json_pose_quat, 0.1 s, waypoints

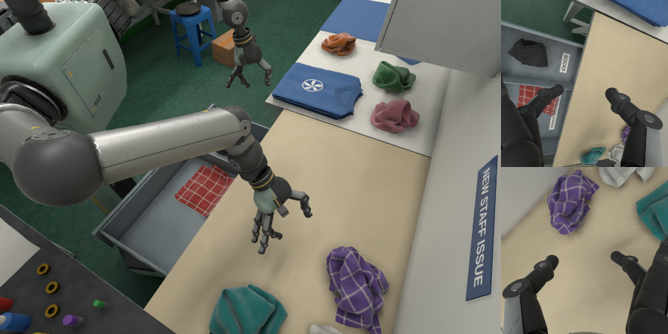R 684 -276 954, 51 -26 -82, -75 -60 -27, 74, tips 0 -47 145, 23 101 131, 0 45 147, -23 103 129. L 538 222 1002, 25 -4 -97, 95 -17 25, 59, tips 0 39 145, 23 -103 129, 0 -37 147, -23 -103 129. Base. Camera 643 -565 1592, -11 58 -81, 99 13 -4
{"right": {"position": [0.684, -0.276, 0.954], "rotation": [0.004, -0.844, 0.447, -0.298], "gripper": 0.074, "thumb": [0.000, -0.047, 0.145], "index": [0.023, 0.101, 0.131], "middle": [0.000, 0.045, 0.147], "ring": [-0.023, 0.103, 0.129]}, "left": {"position": [0.538, 0.222, 1.002], "rotation": [0.094, 0.759, 0.638, 0.084], "gripper": 0.059, "thumb": [0.000, 0.039, 0.145], "index": [0.023, -0.103, 0.129], "middle": [0.000, -0.037, 0.147], "ring": [-0.023, -0.103, 0.129]}, "base": [0.000, 0.000, 0.000]}

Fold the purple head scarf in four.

{"right": {"position": [0.699, -0.287, 0.949], "rotation": [-0.007, -0.864, 0.381, -0.330], "gripper": 0.075, "index": [0.023, 0.104, 0.128]}, "left": {"rotation": [0.095, 0.759, 0.638, 0.085], "gripper": 0.060, "thumb": [0.000, 0.040, 0.145], "middle": [0.000, -0.038, 0.147], "ring": [-0.023, -0.102, 0.129]}, "base": [-0.001, 0.000, 0.000]}
